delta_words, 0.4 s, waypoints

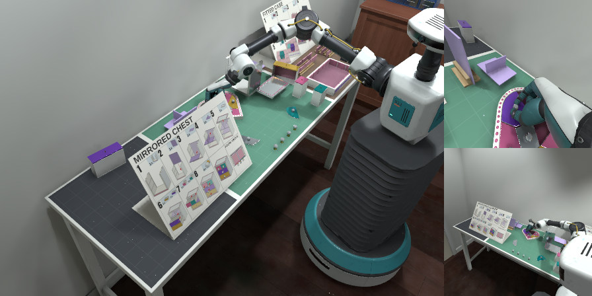R -13 965 1219, -11 90 -41, -97 0 24, 2, tips 16 34 124, 16 59 125, 7 45 64, -10 43 57, -22 42 52. Base. Camera 997, 2 70 71, 100 -3 0

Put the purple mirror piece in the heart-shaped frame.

R up 2 close 1t500499500i500501500m500500500r500500499l501500499 B500500500
